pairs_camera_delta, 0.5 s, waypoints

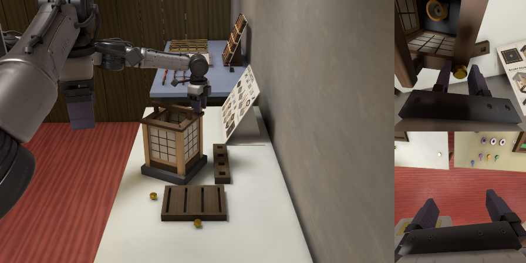R -204 -39 667, 1 89 45, 24 43 -87, 94. L 6 -98 1490, 1 89 45, 47 -40 79, 35. Base. Camera 854, -2 -89 -45

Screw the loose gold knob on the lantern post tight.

R: position x=+0 y=+0 z=+0 | L: position x=+0 y=+0 z=+0 rotation rx=-0.9 ry=-60.3 rz=-30.6
